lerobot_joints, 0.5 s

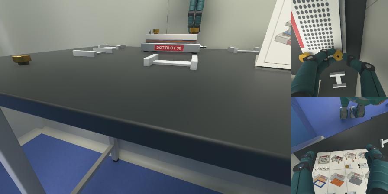R joints 160 80 -73 119 138 -107 -7, 330 -171 257, 0 0 -100, 0 100 0, 126, tips 0 -75 146, 12 74 147, -12 74 147. L joints 130 59 -86 56 -77 95 40, 671 264 72, 0 0 -100, 97 25 0, 13, tips 0 15 145, 12 -17 146, -12 -14 146. Torso joints 288. Base. Head 40 25. Camera 156 59 51, 69 58 -42, 64 -77 0
{"right_j1.pos": 159.8, "right_j2.pos": 80.1, "right_j3.pos": -72.6, "right_j4.pos": 119.0, "right_j5.pos": 137.7, "right_j6.pos": -107.3, "right_j7.pos": -7.2, "right_grip.pos": 100, "right_thumb_x.pos": 0.0, "right_thumb_y.pos": -74.9, "right_thumb_z.pos": 145.6, "right_index_x.pos": 11.5, "right_index_y.pos": 73.6, "right_index_z.pos": 146.7, "right_middle_x.pos": -11.5, "right_middle_y.pos": 73.6, "right_middle_z.pos": 146.7, "left_j1.pos": 130.2, "left_j2.pos": 58.6, "left_j3.pos": -86.0, "left_j4.pos": 55.7, "left_j5.pos": -77.0, "left_j6.pos": 94.9, "left_j7.pos": 40.0, "left_grip.pos": 10, "left_thumb_x.pos": 0.0, "left_thumb_y.pos": 14.6, "left_thumb_z.pos": 144.6, "left_index_x.pos": 11.5, "left_index_y.pos": -17.1, "left_index_z.pos": 145.9, "left_middle_x.pos": -11.5, "left_middle_y.pos": -14.3, "left_middle_z.pos": 146.0, "t1.pos": 288.1, "forward.pos": 0.0, "left.pos": 0.0, "turn_left.pos": 0.0, "pan.pos": 40.0, "tilt.pos": 25.0}

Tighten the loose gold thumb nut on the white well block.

{"right_j1.pos": 159.8, "right_j2.pos": 80.1, "right_j3.pos": -72.6, "right_j4.pos": 119.0, "right_j5.pos": 137.7, "right_j6.pos": -107.3, "right_j7.pos": -7.2, "right_grip.pos": 100, "right_thumb_x.pos": 0.0, "right_thumb_y.pos": -74.9, "right_thumb_z.pos": 145.6, "right_index_x.pos": 11.5, "right_index_y.pos": 73.6, "right_index_z.pos": 146.8, "right_middle_x.pos": -11.5, "right_middle_y.pos": 73.6, "right_middle_z.pos": 146.8, "left_j1.pos": 129.9, "left_j2.pos": 58.3, "left_j3.pos": -85.2, "left_j4.pos": 55.1, "left_j5.pos": -77.4, "left_j6.pos": 95.4, "left_j7.pos": 31.4, "left_grip.pos": 0, "left_thumb_x.pos": 0.0, "left_thumb_y.pos": -11.4, "left_thumb_z.pos": 130.6, "left_index_x.pos": 11.5, "left_index_y.pos": 5.6, "left_index_z.pos": 136.0, "left_middle_x.pos": -11.5, "left_middle_y.pos": 6.7, "left_middle_z.pos": 137.0, "t1.pos": 288.2, "forward.pos": 0.0, "left.pos": -0.2, "turn_left.pos": 0.0, "pan.pos": 40.0, "tilt.pos": 25.0}
